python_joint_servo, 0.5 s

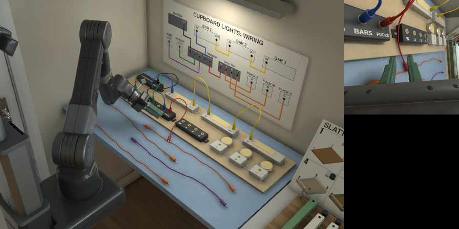R joints -35 59 96 -68 62 81, 571 109 74, 39 -73 -56, -3 -62 78, 21. Torso joints 503. Camera -469 -955 1233, 57 54 -61, 69 -72 1
arm.servo_j([-0.616, 1.037, 1.682, -1.191, 1.080, 1.417])
arm.gripper.move(0.021)
torso.move(0.503)

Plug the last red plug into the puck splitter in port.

arm.servo_j([-0.504, 1.097, 1.338, -0.632, 1.322, 0.461])
